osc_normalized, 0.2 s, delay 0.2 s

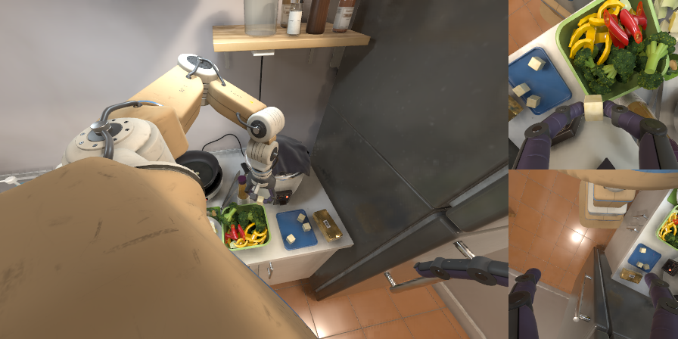R 260 -83 473, 0 0 -100, 0 100 0, 126, tips 0 -74 146, 0 74 147. L 282 337 169, 0 -1 -100, -61 79 -1, 19, tips 0 18 146, 0 -17 146. Base. Head 54 47. Camera 61 67 704, 40 55 -73, 81 -58 0

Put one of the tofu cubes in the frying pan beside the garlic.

[0.000, 0.000, 0.000, 0.000, 0.000, 0.000, -1.00, 0.000, 0.000, 0.000, 0.000, 0.000, 0.000, -0.176, 0.249, -0.007, -0.003, -0.003, -0.036, 0.95, 0.000, -0.011, 0.000, 0.000, 0.000, 0.000, 0.000, 0.000, 0.000, 0.000, 0.000]
